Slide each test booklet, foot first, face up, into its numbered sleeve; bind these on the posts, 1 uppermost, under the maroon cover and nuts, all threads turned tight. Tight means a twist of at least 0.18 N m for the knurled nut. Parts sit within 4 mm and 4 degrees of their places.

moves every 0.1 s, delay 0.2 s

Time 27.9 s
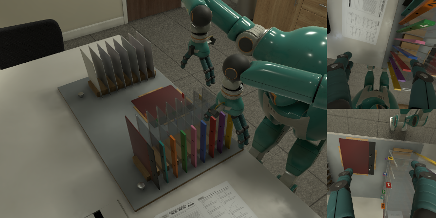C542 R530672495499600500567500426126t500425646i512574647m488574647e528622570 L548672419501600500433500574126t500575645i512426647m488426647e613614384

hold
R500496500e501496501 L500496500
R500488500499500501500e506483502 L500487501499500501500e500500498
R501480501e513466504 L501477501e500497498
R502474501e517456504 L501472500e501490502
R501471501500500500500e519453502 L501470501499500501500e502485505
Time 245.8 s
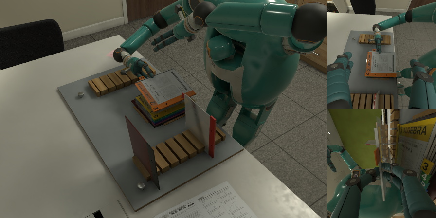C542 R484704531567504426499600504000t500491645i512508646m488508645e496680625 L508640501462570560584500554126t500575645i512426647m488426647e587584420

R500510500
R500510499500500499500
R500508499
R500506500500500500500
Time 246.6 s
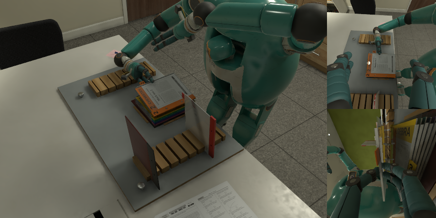C542 R484711531567503426500600505000t500491645i512508646m488508645e497683622 L508640501462570560584500554126t500575645i512426647m488426647e587584420

R500502500501500500500
R500504500502500501500t500522488i500484493m500485494
R500505500504500504500t500508497i500494498m500495498
R501505500506500506500t500499500i500501500m500501500
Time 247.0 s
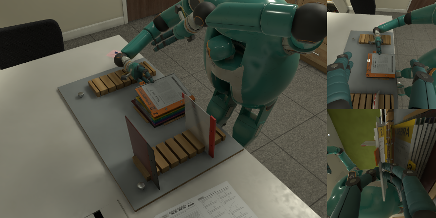C542 R484711531567504426500600506000t500491645i512508646m488508645e497683622 L508640501462570560584500554126t500575645i512426647m488426647e587584420

R501504500509500508500t500498500i500502500m500502500
R501503499511499510500t500497500i500503500m500503500
R502502498511499511500i500503500
R501501498511499511500m500502500
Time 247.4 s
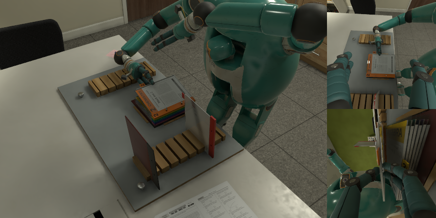C542 R484714531566517427491598515004t500489646i512510646m488510646e495679625 L508640501462570560584500554126t500575645i512426647m488426647e587584420

R501501499511500510500t500499499
R501501499510500509500i500500499m500500499
R501502500508500507500
R500501500505500505500
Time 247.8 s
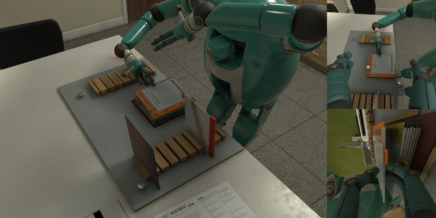C542 R484715531562540432475592532010t500487646i512514646m488514646e491671628 L508640501462570560584500554126t500575645i512426647m488426647e587584420

hold
hold
R497500504m500499500
R494500509
